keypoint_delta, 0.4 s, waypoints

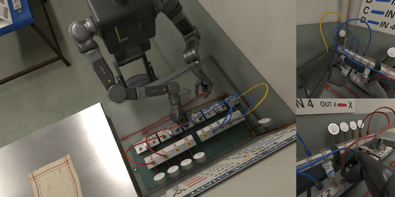R 154 1014 245, 59 70 -40, -43 -15 -89, 0, tips 18 38 123, 16 59 126, 7 46 63, -10 43 56, -22 42 51. L 229 911 375, -19 72 -67, -96 0 27, 13, tips 15 -27 125, 15 -67 125, 6 -44 74, -10 -40 66, -21 -39 59. Base. Camera 1076, -6 93 37, 100 7 0

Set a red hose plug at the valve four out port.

R500521504498503502498503502t502535481i508460476m500500499r500501500l500500500 L500500500500500500500500500t501500500i500500500m500500500r500500500l500500500 B500500500
